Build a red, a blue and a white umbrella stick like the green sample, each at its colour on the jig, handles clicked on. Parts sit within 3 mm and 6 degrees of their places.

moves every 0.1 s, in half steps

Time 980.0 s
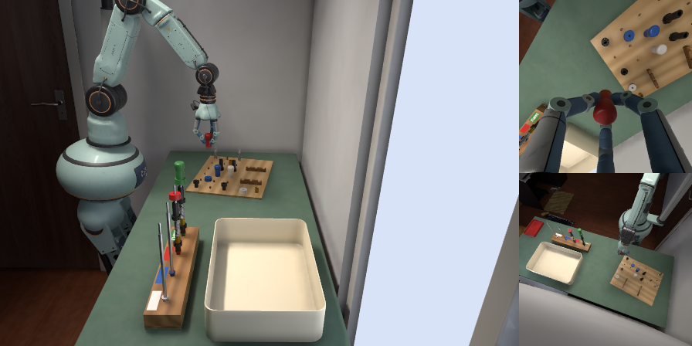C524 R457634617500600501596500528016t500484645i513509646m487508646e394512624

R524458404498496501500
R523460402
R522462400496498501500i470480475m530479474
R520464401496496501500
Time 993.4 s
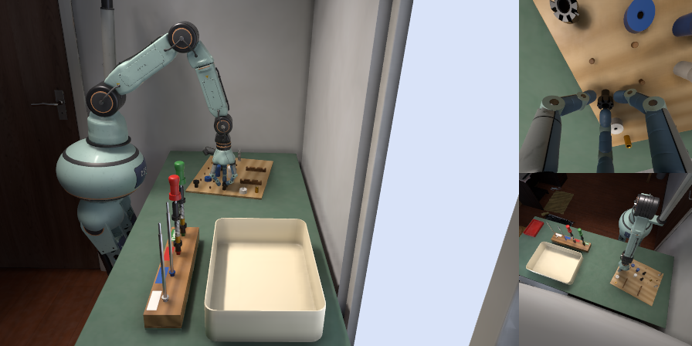C524 R470685631501600500585499553030t500475646i521512646m482510643e434542629

Rm489506506
R496510501m495503503
Rm500500501
hold
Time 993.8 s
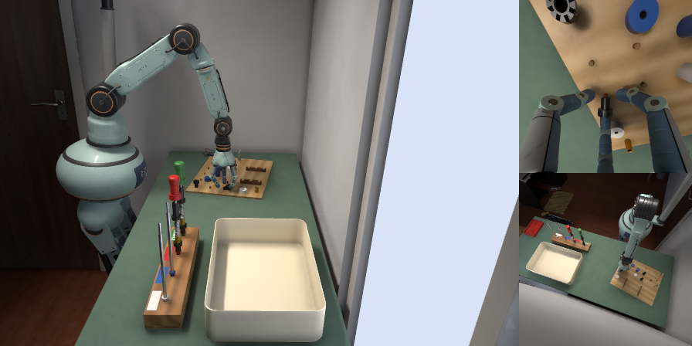C524 R469686631501600500585500553041t500474646i523513647m472516648e435543629

Rm503498499
Rt500504501i495497500
Rt500504500m504498498
Rt500505500
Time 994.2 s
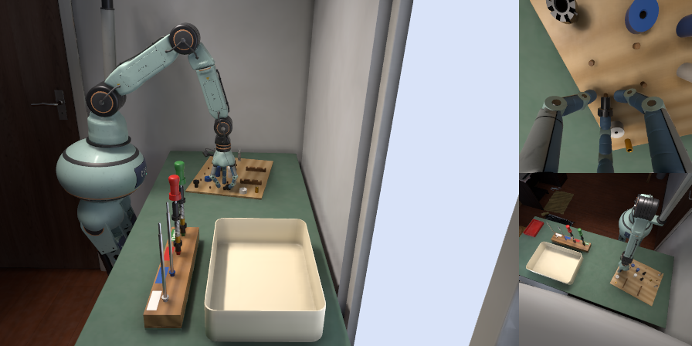C524 R469686631500600500585500553036t500476647i520512647m473516648e435543629

Rt500506500i495497500
Rt500505500i495497500m502499499
Rt500505500i495497500
Rt500505500i495497500
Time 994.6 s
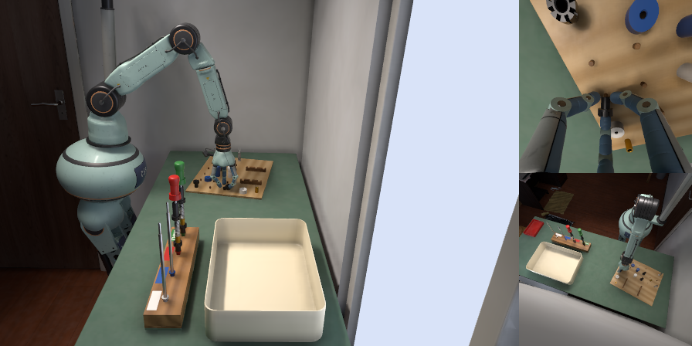C524 R469686631500600500585500553027t500483647i514508647m473516647e435543629

Rt500505500i495497500
Rt500505500i495497500
Rt500505500i495497500m501499500
Rt500505500i495497500
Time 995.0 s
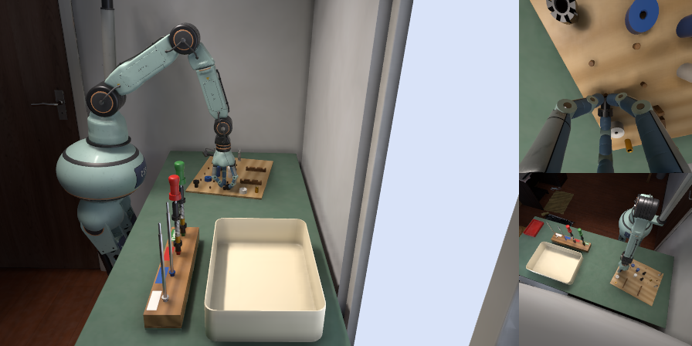C524 R469686631500600500585500553019t500489647i508505647m473516647e435543629

Rt500505500i494497500
Rt500505500i496497499m502499499
Rt500502499i496498498m505497499
Rt500503498i495497496m506496498
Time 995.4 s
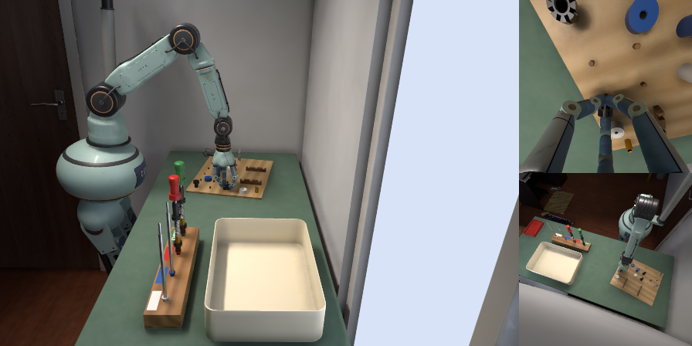C524 R469686631500600500585500553015t500492647i505504648m473516647e435543629

Rm506496498
hold
hold
hold
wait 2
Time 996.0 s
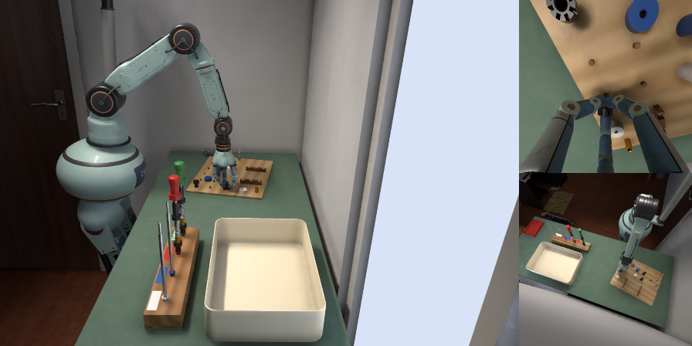C524 R469686631501600500585500553013t500493646i505504647m474515647e435543629

hold
Rt500501499i497497498
hold
hold
hold
hold
hold
hold
hold
hold
hold
hold
hold
hold
hold
hold
hold
hold
hold
hold
hold
Rt500501499
hold
hold
hold
Rt500502499
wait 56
Rt500503499i497497498
hold
hold
Rt500502499
hold
hold
hold
hold
hold
hold
Rt500501499
Ri497498498
hold
hold
Rt500502499
hold
hold
hold
hold
hold
hold
hold
hold
hold
hold
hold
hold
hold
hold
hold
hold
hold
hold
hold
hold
Ri497497498
hold
hold
hold
hold
hold
hold
hold
hold
hold
hold
hold
hold
hold
hold
hold
hold
hold
hold
Ri498498498
Rt500495501i504501500m503498499
Rt500482501i516509501m499501499
Rt500474501i525514501m495503500
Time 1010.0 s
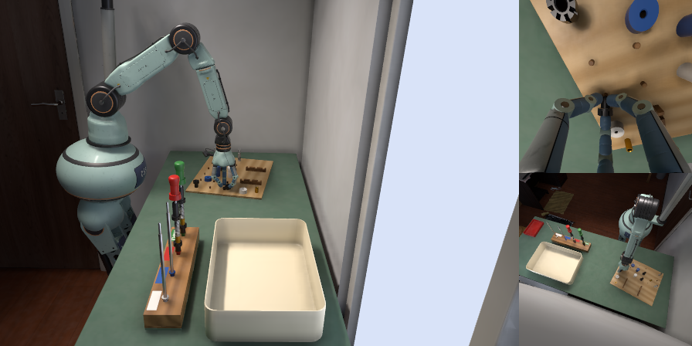C524 R469686631501600500585500553026t500482647i512508646m473516646e435543629

Rt500477500i523513500m495503500
Rt500487500i515508500
hold
Rt500499500
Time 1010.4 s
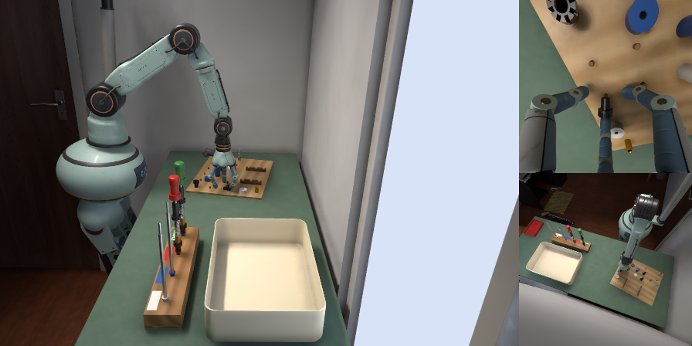C524 R469686631500600500585500553056t500464647i530518647m469518646e435543629

hold
hold
hold
R500492500
R500484500
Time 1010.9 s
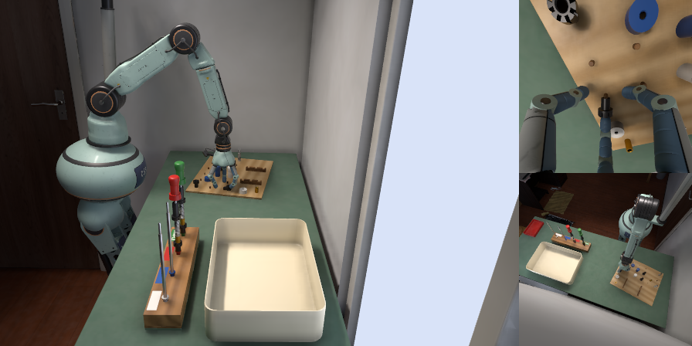C524 R469686631500600500585500553056t500464647i531518647m469518646e435543629

R500472500
R500460500
R500450500
R500446500
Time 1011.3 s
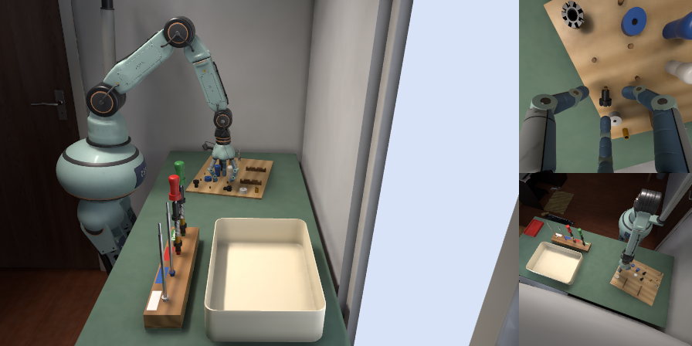C524 R469677631501600500585500553056t500464647i531518647m469518646e430537629

R500452500
R500462500
R500480500
R500492500
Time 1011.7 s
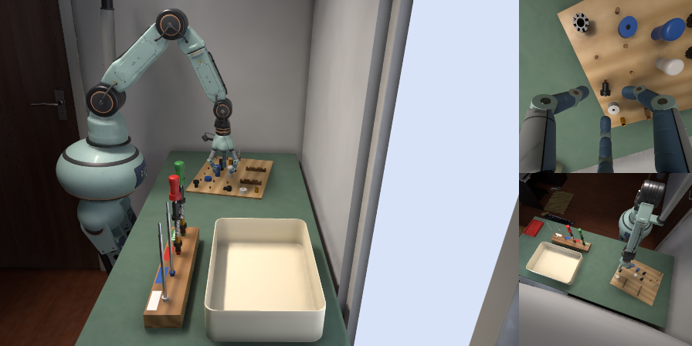C524 R469669631500600500585500553056t500464647i531518647m469518646e425531629

hold
hold
R502502499500506500500t500505500i496497500m504498500
R504502499500514500500t500504500i499499500m502499500
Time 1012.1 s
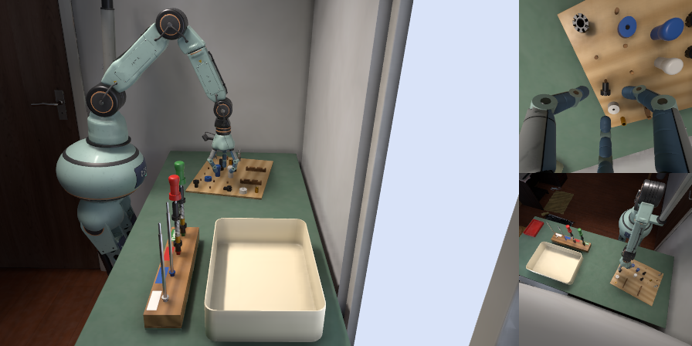C524 R469669631500600500585500552056t500464647i531518647m469518646e425531629

R504502500500520500500t500505499i494496499m506497499
R504502500500526500500t500505500i496498500m503498500
R504502500500532500500t500505500i496497500m504498500
R506502500500536500500t500504500i496498500m503498500
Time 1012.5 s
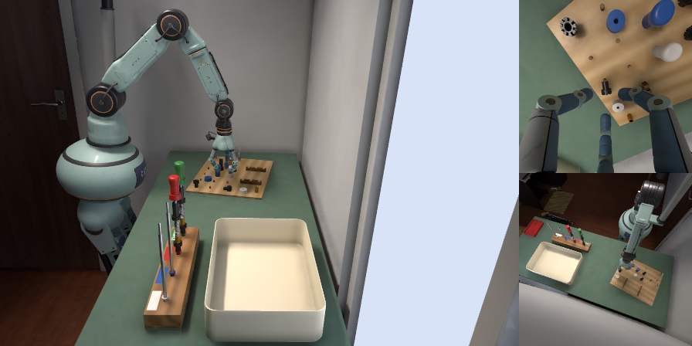C524 R470669631500600500593500537044t500471646i526515646m474515646e425532629

R506502500500536500500t500503500i496498500m503498500
R504502500500536500500t500501500i499500500m501499500
R504502500500536500500t500504499i496498499m504498499
R504502500502536499500t500501500i499499500m502499500
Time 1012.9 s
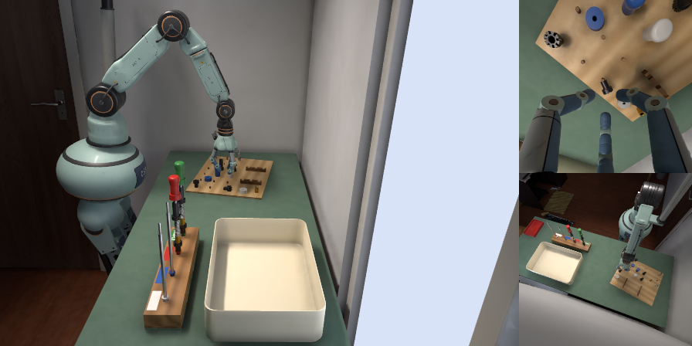C524 R472670631500600500600500506037t500474646i522513646m477514646e426533629

R504504500502536499500t500503499i496497499m503498499
R504504500500536500500t500499501i501500501m500500501
R504502500500536500500m500500501
R506500500500536500500
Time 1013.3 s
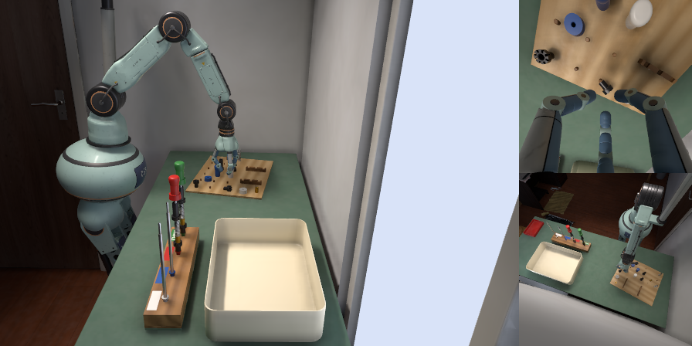C524 R473670631500600500598500478034t500475647i521512647m478513646e427533629

R506502500500538500500
R507502501500536500500
R507502501500536500500
R504502500500536500500
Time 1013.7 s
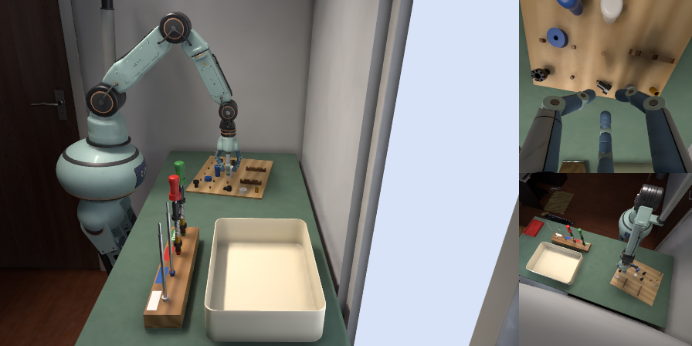C524 R474671631500600500587500452035t500475647i522512647m478513647e428534629

R504502500500536500500
R506502500500538500500
R506504500500536500500
R506504500500536500500
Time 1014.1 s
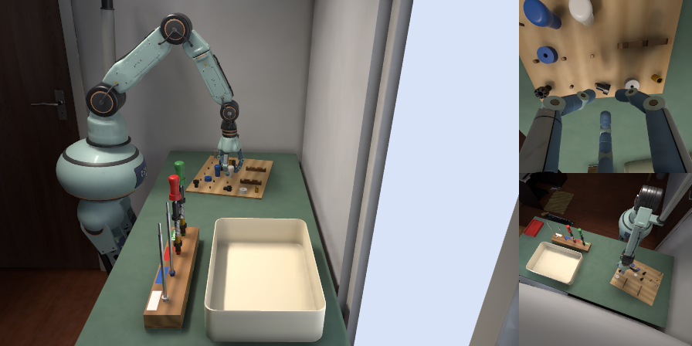C524 R475671631500600500570500429035t500475647i522512647m478513647e429535629

R507502501500532500500
R507502501500528500500
R506502500500522500500
R506502500499516498500
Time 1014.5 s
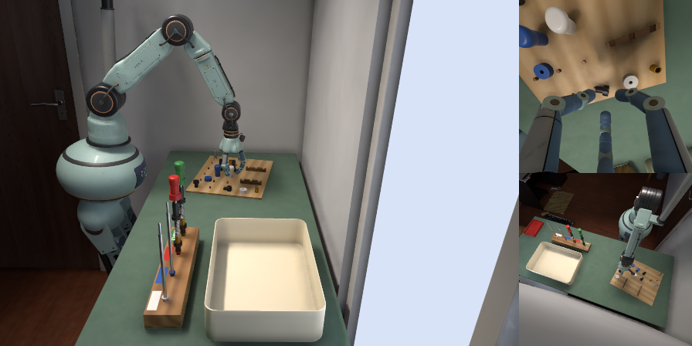C524 R477672631500600500553500415035t500475647i522512647m478513647e430536629

R504502500499508498500
R500500500500502500500
R500500500
hold
Rt500502501i498499501m498501500
hold
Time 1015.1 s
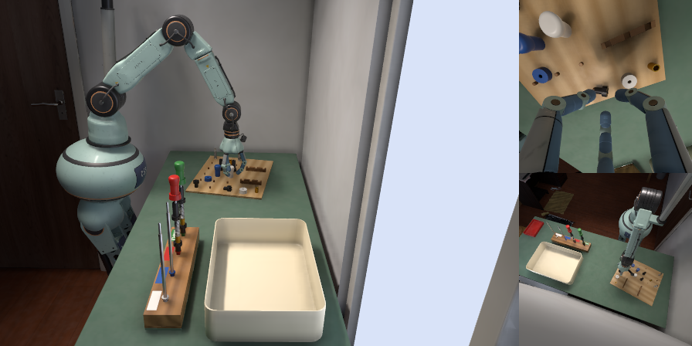C524 R477672631500600500550500413034t500476647i521512648m478513647e430536629

Rt500502501
Rt500502500i498499500m498501499
Rt500502500i498499500
Rt500502501m498501500
Rt500502500i498499500m497502500
Rt500502500m497502500
Rt500502500i498499500m497502500
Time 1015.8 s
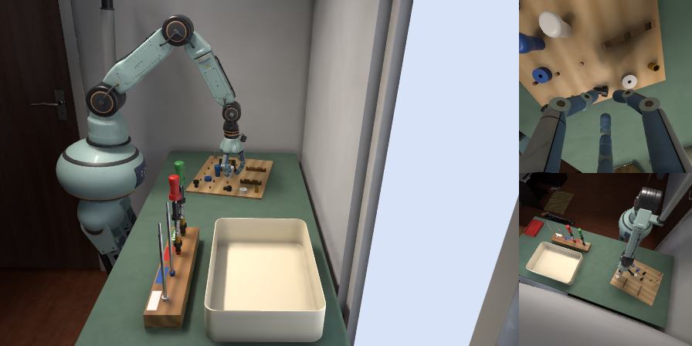C524 R477672631500600500550500414032t500479648i518510648m474515646e430536629

Rt500502500m496502500
Rt500502500i498499500
Rt500503500m496502500
Rt500503500i498499500m496502500
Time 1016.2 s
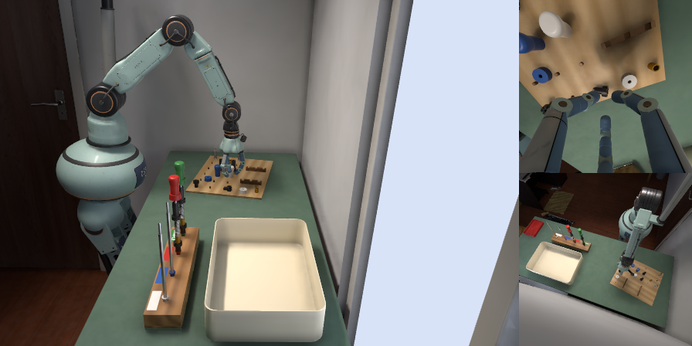C524 R477672631500600500550500414032t500482648i516509648m470517646e430536629

R500502500t500508499i496498500m493504501
R498514501t500507498i496498499
R498528501i495497499
R498540501500498500500i495497499m498501500
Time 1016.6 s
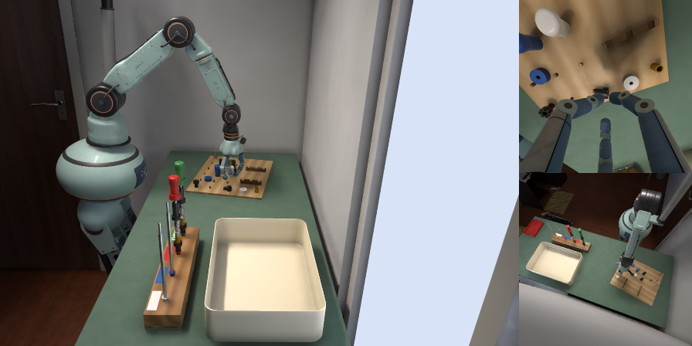C524 R477674631500600500550500413029t500489647i513508648m464521647e431538629

R498546501
R498546501
R498540501
R500536500
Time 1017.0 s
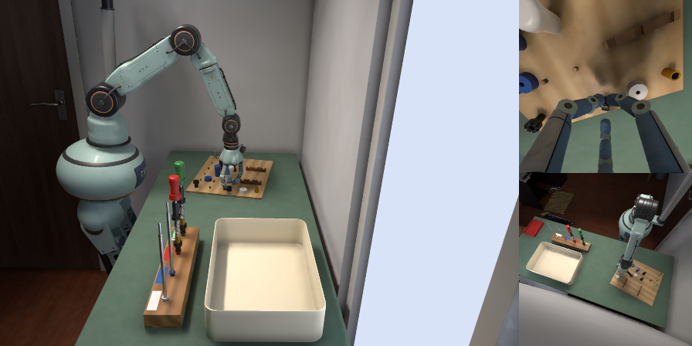C524 R477684632500600500551500414026t500490646i509505647m463521647e437545629

R500530500
R500518500
hold
hold
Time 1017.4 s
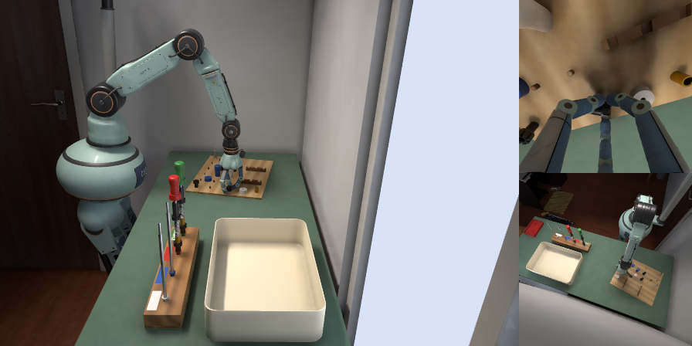C524 R477689632500600500551500414026t500490646i509505647m463521647e439548629

hold
Rm506497500
hold
hold
Rm505497500
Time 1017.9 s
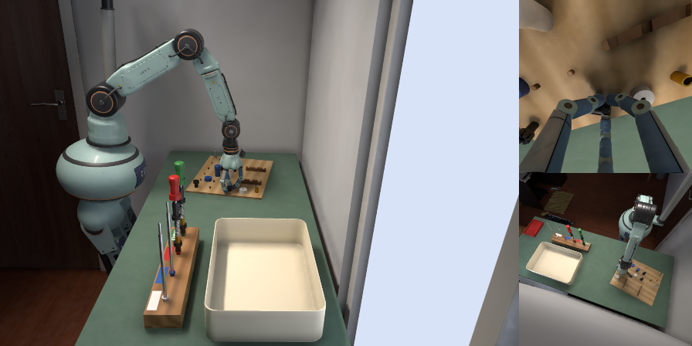C524 R477689632500600500551500414022t500490646i509505647m468519647e439548629

Rm505497500
Rm505497500
Rm506497500
Rm506496499
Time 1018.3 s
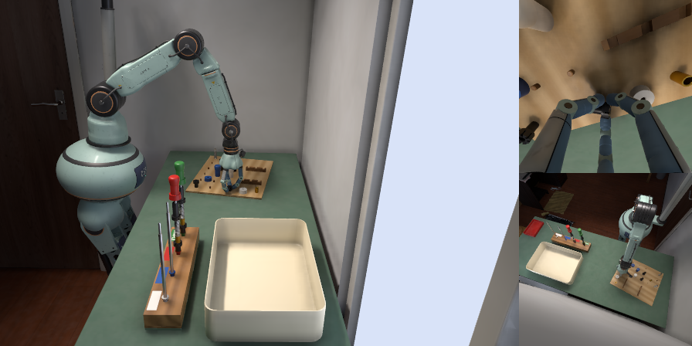C524 R477689632500600500551500414019t500490646i509505647m472516647e439548629

Rm506496499
Ri498501499m507495498
Ri496502498m507495498
Rm508494497
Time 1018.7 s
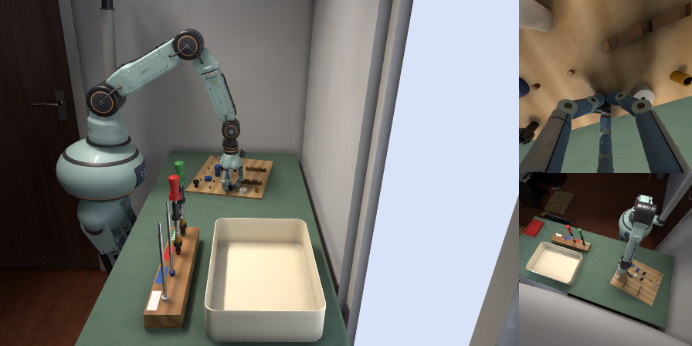C524 R477689632500600500551500414018t500490646i510504647m474515647e439548629

R501498502t500501500i494503497
R501482502
R500464500
R499440496
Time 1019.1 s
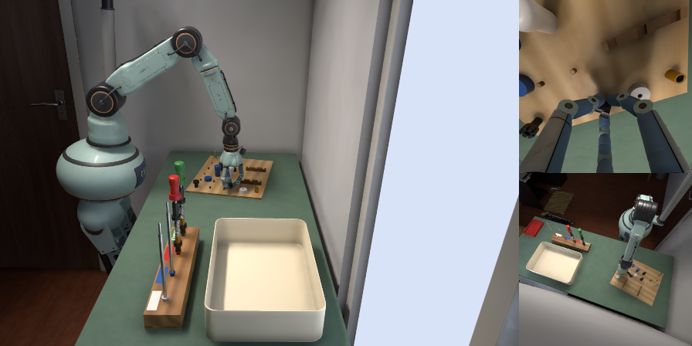C524 R477685632500600500551500414018t500490647i510506646m474513647e437545629

R496420491501498497500
R492408475502494495500
R487406458503490490500
R485414441503486486500
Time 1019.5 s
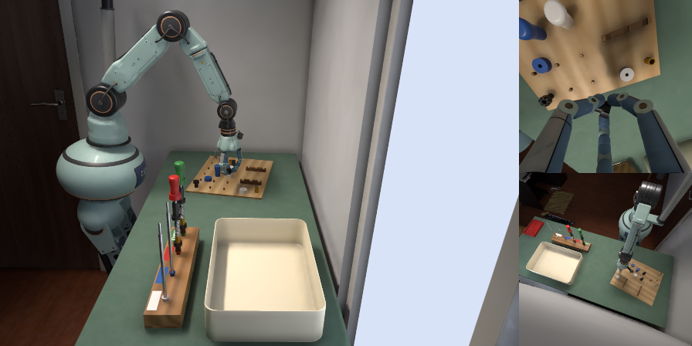C524 R475666626505600502555498416018t500490647i510506646m474513647e424531625

R482420429502482484500
R481424426501480482500
R478426425501482482500
R479428420501484480500
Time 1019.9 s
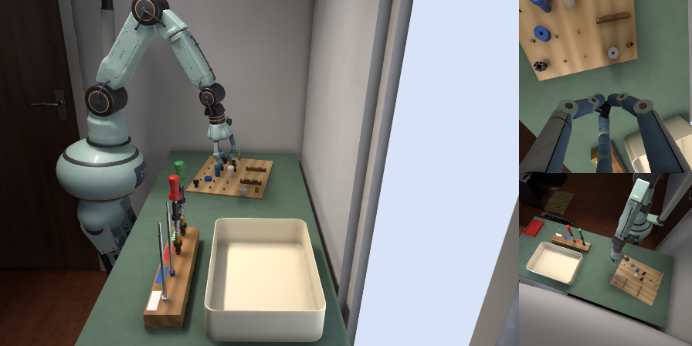C524 R472648610519598505565492424018t500490647i510506646m474513647e407518618

R479432420500484478500
R478434418497484477500
R478436414497486475500
R477440412496486474500
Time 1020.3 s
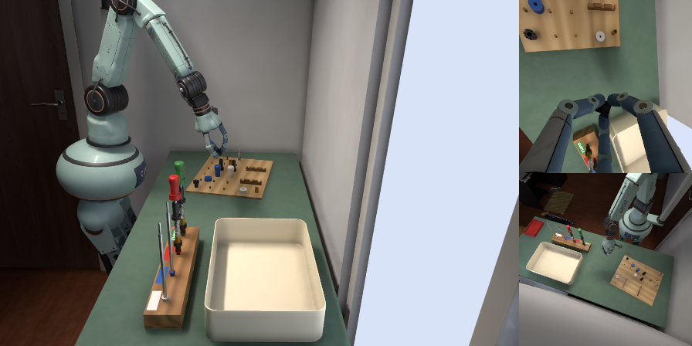C524 R467633592536593508570479432018t500490647i510507646m474513647e392512614

R479444411496488474500
R479444409495490472500
R478446408495490472500
R476450408495490472500
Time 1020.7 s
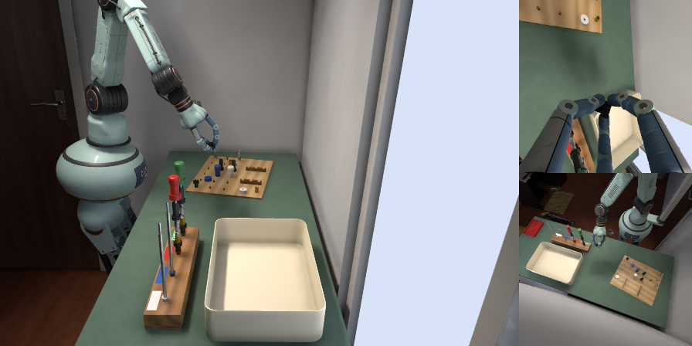C524 R464622575552585509569464438018t500490647i510507646m474512647e383509611

R477454406493492473500
R476456404492492475500
R476460402492494475500
R477466401495496476500
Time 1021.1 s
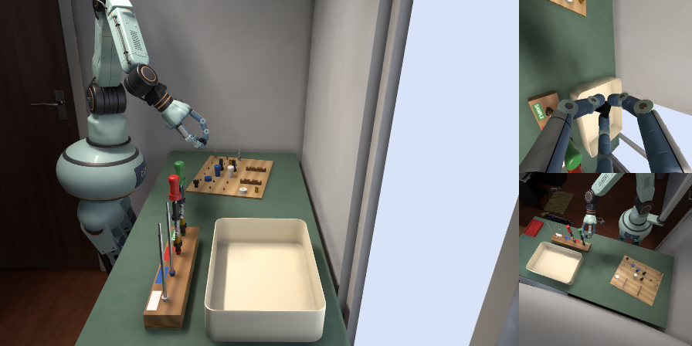C524 R458610551569571509563446445018t500490647i510507646m474512647e381511603

R477470399494496479500
R474474398492498480500
R474478398492500480500
R476488398494500479500
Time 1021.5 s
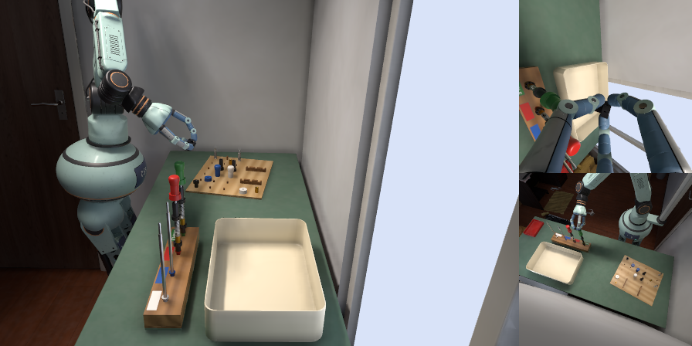C524 R453603528580560508555433449018t500490647i510507646m474512647e380515590

R477496395493500477500
R479508394494502474500
R480518396495502472500
R480530398494502470500
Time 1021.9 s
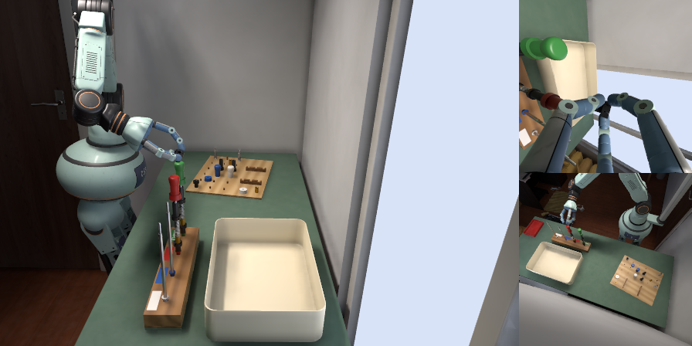C524 R449603507588546506543424452018t500490647i509507646m474512647e379526570

R484540401495504467500
R488544412498504468500
R491546424497504471500
R493538445497504477500
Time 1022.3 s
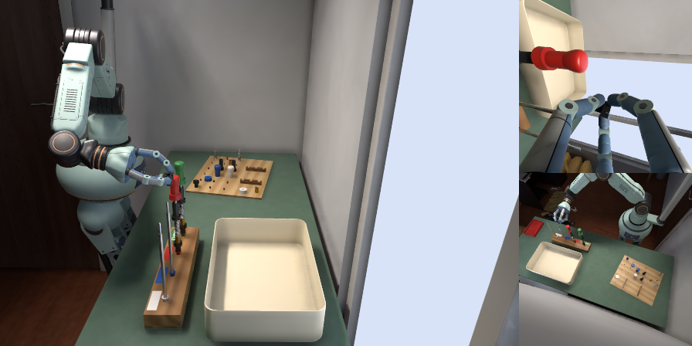C524 R446612484597523503522414454018t500490647i509507646m474512647e376545551

R496528463500502483500
R499514481
hold
R501500502499502498500
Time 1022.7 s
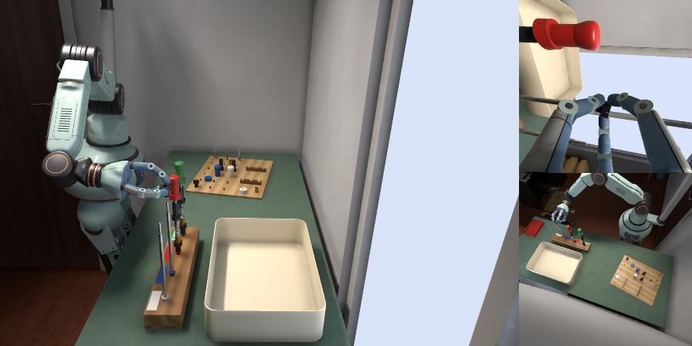C524 R445616479599515503515413454018t500490647i509507646m474512647e375553546

hold
hold
hold
R502502499497500503500
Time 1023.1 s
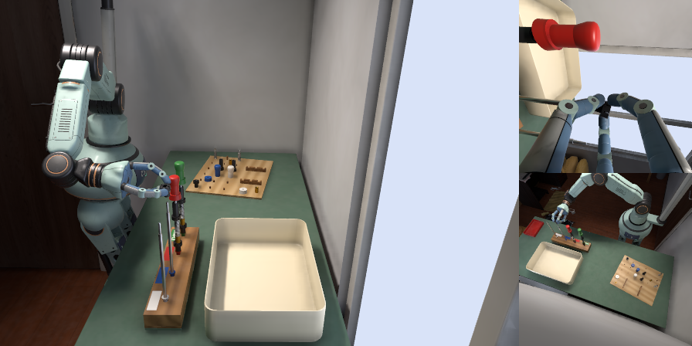C524 R445616479599515502514412454018t500490647i509507646m474512647e376553546

R502504499491500506500
R501506497488500507500
R501510497484500509500
R502510499484500509500
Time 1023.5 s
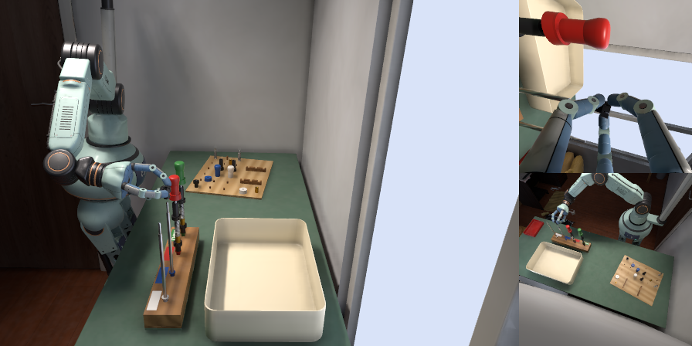C524 R446617479598520501518409462018t500490647i509507646m474512647e376552547

R502508499486500508500
R502508499
R500510500496500501500
R500512500
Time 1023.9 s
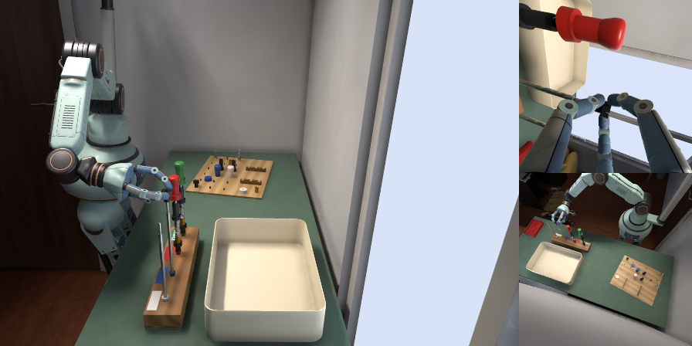C524 R446620479597523499522408468018t500490647i509507646m474512647e376551547

R500512500
R500512500
R500512500
R500510500
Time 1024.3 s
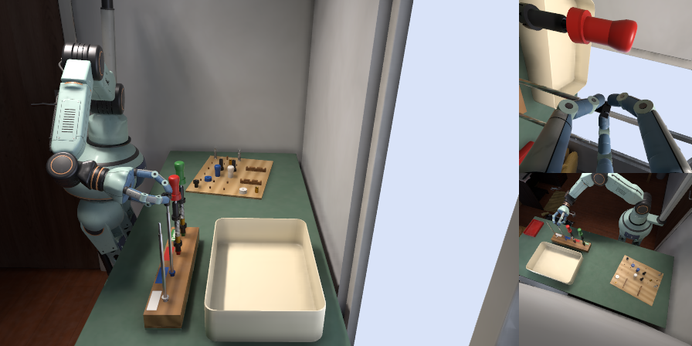C524 R446622479597523499522408469018t500490647i509507646m474512647e376553546

R500510500
R500512500
R500512500
R500510500
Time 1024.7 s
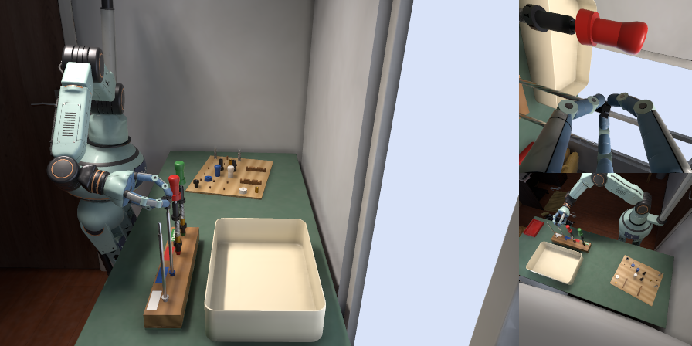C524 R446625479597523499522408469018t500490647i509507646m474512647e377554545

R500510500
R500512500
R500512500
R500510500
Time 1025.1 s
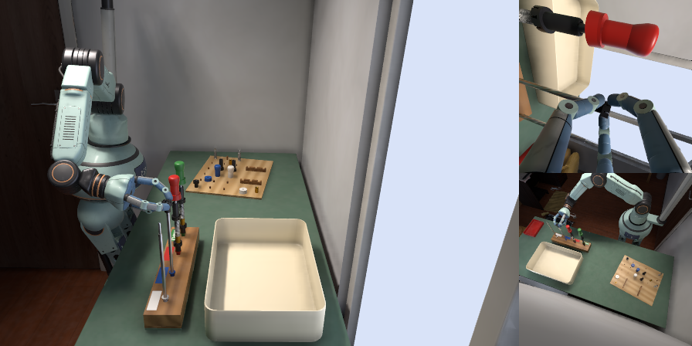C524 R446627479597523499522408469018t500490647i509507646m474512647e377556545

R500510500
R500512500
R500512500
hold
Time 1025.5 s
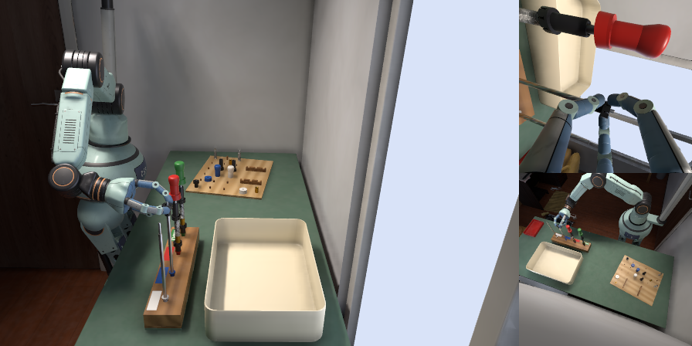C524 R446630479597523499522408469018t500490647i509507646m474512647e377557544

hold
hold
hold
R500516500
R500532500
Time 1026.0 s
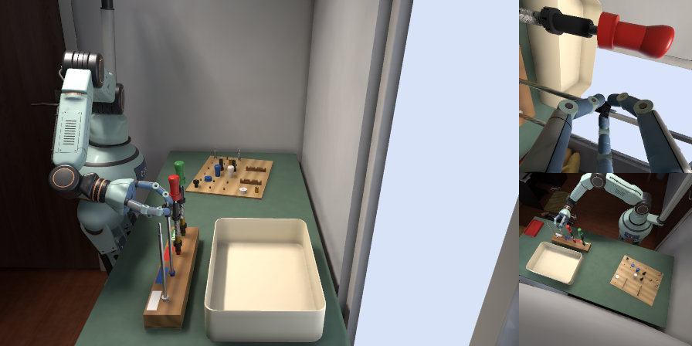C524 R446630479597523499522408469018t500490647i509507646m474512647e377558543

R500544500
R501550502
R501550502
R500550500
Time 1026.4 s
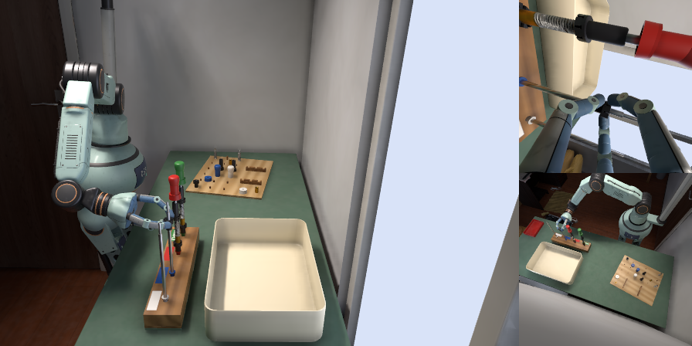C524 R446640479597523499522408469018t500490647i509507646m474512647e377565540

R500552500
R500552500
R500550500
R501550502
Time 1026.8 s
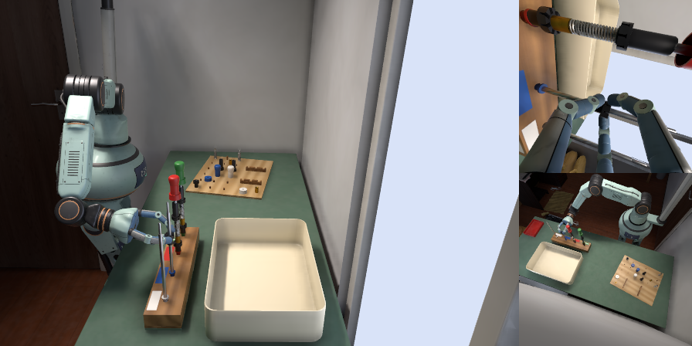C524 R446653479597523499522408469018t500490647i509507646m474512647e378574537

R501552502
R500552500
R500550500
R500550500
